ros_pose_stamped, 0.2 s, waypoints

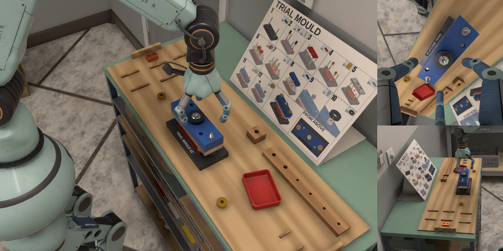R 304 -359 150, 0 -1 -100, 96 -26 0, 98, tips 0 -57 146, 49 29 147, -49 28 146. Base. Camera -224 -749 848, 51 42 -75, 62 -79 -2
pose: {position: {x: 0.3037, y: -0.3591, z: 0.1503}, orientation: {x: 0.795, y: 0.607, z: -0.001, w: 0.004}}
gripper: {position: 0.0975}
thumb: {thumb_x: 0.0000, thumb_y: -0.0569, thumb_z: 0.1465}
index: {index_x: 0.0488, index_y: 0.0286, index_z: 0.1467}
middle: {middle_x: -0.0495, middle_y: 0.0280, middle_z: 0.1464}
base: {forward: 0.0000, left: 0.0000, turn_left: 0.000}

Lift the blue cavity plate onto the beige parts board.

pose: {position: {x: 0.3169, y: -0.3424, z: 0.1433}, orientation: {x: 0.823, y: 0.568, z: 0.003, w: 0.003}}
gripper: {position: 0.0981}
thumb: {thumb_x: 0.0000, thumb_y: -0.0563, thumb_z: 0.1463}
index: {index_x: 0.0485, index_y: 0.0283, index_z: 0.1465}
middle: {middle_x: -0.0498, middle_y: 0.0281, middle_z: 0.1464}
base: {forward: 0.0000, left: 0.0001, turn_left: 0.000}
